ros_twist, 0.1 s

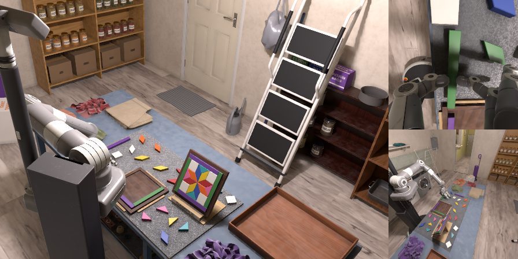R 477 288 47, 6 -3 -100, 89 -45 6, 14, tips 0 -21 158, 30 115 166, 0 16 160, -30 113 166. Base. Camera -834 -675 1435, 79 25 -57, 34 -94 6

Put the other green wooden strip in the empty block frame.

twist: {linear: {x: 0.006, y: -0.039, z: 0.061}, angular: {x: 0.00, y: -0.01, z: -0.39}}
gripper: {position: 0.000}
thumb: {thumb_x: 0.000, thumb_y: 0.000, thumb_z: 0.000}
index: {index_x: 0.000, index_y: 0.000, index_z: 0.000}
middle: {middle_x: 0.000, middle_y: 0.000, middle_z: 0.000}
ring: {ring_x: 0.000, ring_y: -0.038, ring_z: 0.024}
cmd_vel: {linear: {x: 0.000, y: 0.000}, angular: {z: 0.00}}
